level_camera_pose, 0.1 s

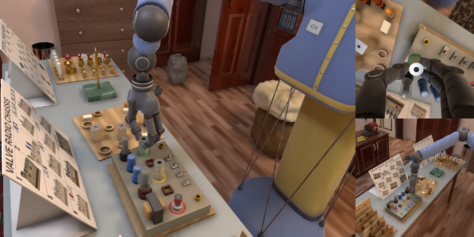R -67 543 696, 3 100 -2, 77 -3 -64, 19, tips 0 -21 176, 15 20 177, -15 22 178. Base. Camera 651, 4 55 83, 100 -8 0
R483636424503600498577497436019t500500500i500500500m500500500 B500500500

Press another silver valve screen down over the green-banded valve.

R483635424502600498577497436005t500508497i500494498m500493498
